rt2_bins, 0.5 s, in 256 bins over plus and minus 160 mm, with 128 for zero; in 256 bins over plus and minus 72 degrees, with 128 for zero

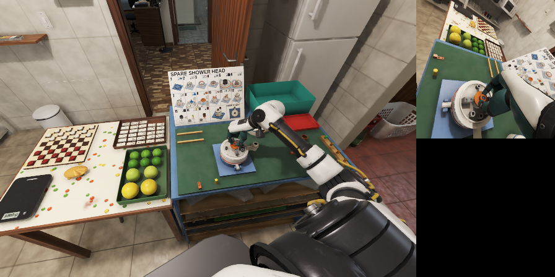R 445 -390 126, 0 2 -100, 76 65 2, 6, tips 15 31 124, 16 58 125, 7 45 63, -10 43 56, -22 42 51. Base. Camera 61 -44 701, 59 -33 -73, -48 -87 0

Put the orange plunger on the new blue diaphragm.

0 128 128 127 128 128 128 255 128 128 128 128 128 128 128 128 128 128 128 128 128 128 128 128 128 128
